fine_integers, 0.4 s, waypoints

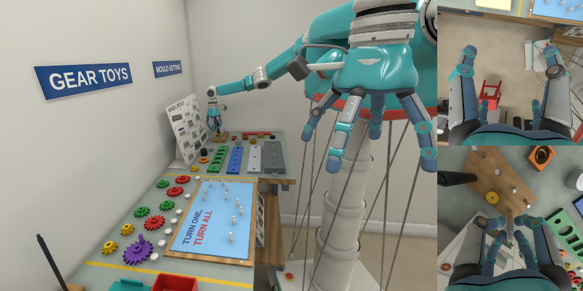R 482 -576 92, 1 0 -100, 26 97 0, 23, tips 0 -19 123, 18 0 123, 0 18 123, -18 0 123. L 311 413 355, 1 0 -100, 60 -80 0, 126, tips 0 73 123, 73 0 123, 0 -73 123, -73 0 123. Base. Camera 511 669 477, -3 -93 -37, -100 6 -7
48152,-57604,9239,4095,31090,28,2325,0,-1851,12292,1813,0,12277,0,1814,12276,-1815,0,12276,31144,41322,35455,29818,9878,121,12610,0,7273,12311,7280,0,12308,0,-7280,12308,-7280,0,12308,0,0,0

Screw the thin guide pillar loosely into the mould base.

48116,-57626,9205,4232,31079,26,1309,0,-1235,12297,1413,0,12277,0,1414,12276,-1415,0,12276,31135,41333,35465,29817,9874,122,12610,0,7274,12311,7282,0,12307,0,-7282,12307,-7282,0,12307,-9,-3,7
